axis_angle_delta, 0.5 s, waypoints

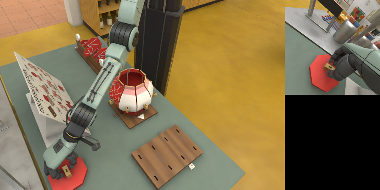R 749 -16 813, 0 0 -100, 88 -47 0, 29, tips 19 32 149, 31 80 150, 8 80 150, -13 48 80. Base. Camera 929 341 1584, -64 -24 -73, -41 91 6

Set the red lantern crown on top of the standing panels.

position: 0.0 0.0 -1.2; rotation: 0.81 -0.59 0.04 0.2; gripper: 0.0; thumb: 0.0 0.9 0.0; index: 0.0 -1.0 0.0; middle: 0.0 -1.0 0.0; ring: 0.0 0.0 -0.1
base: 0.1 0.0 0.0
